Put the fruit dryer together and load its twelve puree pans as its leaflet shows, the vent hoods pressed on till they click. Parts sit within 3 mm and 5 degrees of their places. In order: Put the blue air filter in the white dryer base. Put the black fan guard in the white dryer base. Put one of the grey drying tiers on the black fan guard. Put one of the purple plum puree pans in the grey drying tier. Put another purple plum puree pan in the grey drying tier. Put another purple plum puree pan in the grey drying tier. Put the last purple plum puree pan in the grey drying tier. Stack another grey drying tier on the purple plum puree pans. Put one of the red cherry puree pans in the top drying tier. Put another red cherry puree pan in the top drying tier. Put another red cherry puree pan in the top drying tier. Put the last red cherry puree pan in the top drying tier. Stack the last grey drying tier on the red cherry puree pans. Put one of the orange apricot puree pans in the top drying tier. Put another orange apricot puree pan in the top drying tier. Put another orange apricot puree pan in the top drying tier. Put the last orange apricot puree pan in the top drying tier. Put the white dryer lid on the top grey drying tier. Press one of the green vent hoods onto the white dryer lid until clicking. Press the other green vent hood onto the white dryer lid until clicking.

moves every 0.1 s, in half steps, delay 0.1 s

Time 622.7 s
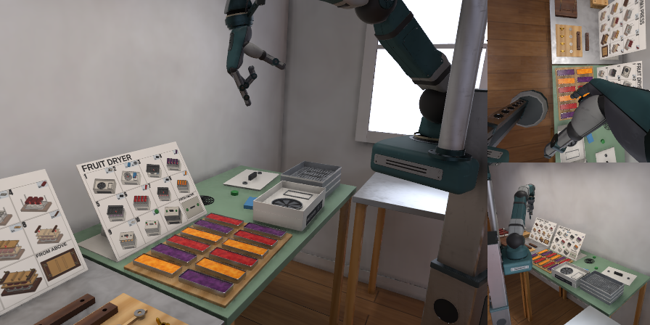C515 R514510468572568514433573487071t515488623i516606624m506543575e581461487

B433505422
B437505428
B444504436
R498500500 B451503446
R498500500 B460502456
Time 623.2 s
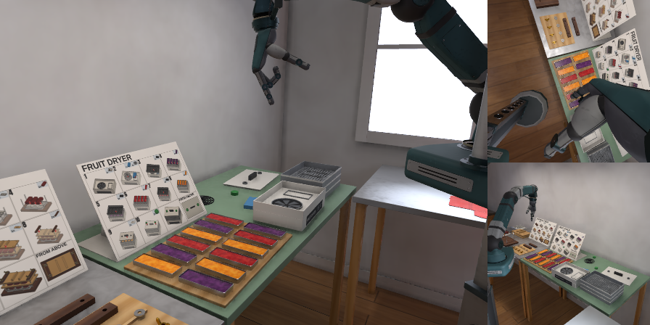C515 R529510475573568495432573505071t515488623i516606624m506543575e598461475

B469502466
R500500500 B480501477
B491501489
R498500500 B502501495
B513501490
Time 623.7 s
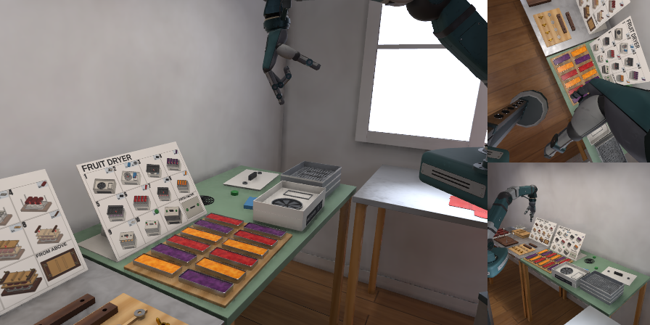C515 R534510475572568489432573511071t515488623i516606624m506543575e604461468

B523500480
B534500469
R501502510 B544499461
B553498455
R501500506 B559497450
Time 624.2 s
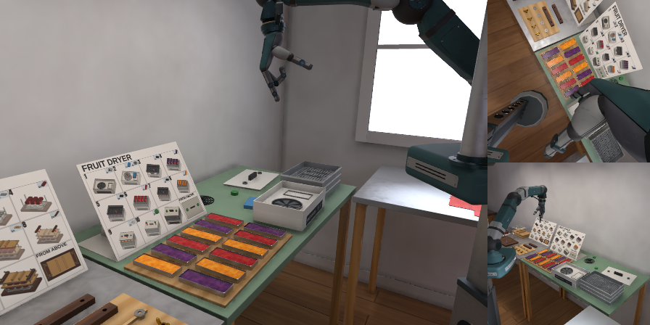C515 R533510500571568483434573516071t515488623i516606624m506543575e603461485

B564497447
B569496445
B572496443
B573496443
B573496443
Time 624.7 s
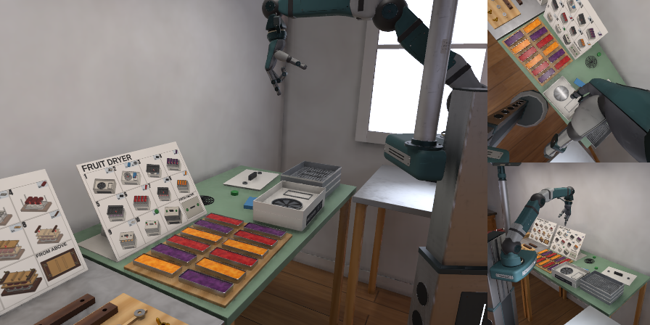C515 R541510559567568470438573528071t515488623i516606624m506543575e607461528

B570496445
B565496449
B559497455
B552497461
B544498468
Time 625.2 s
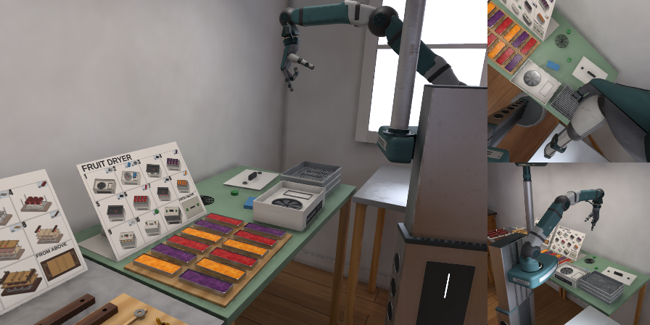C515 R560510613560568458444573539071t515488623i516606624m506543575e619461572

B534498476
B523499485
R497498492 B512499492
hold
hold
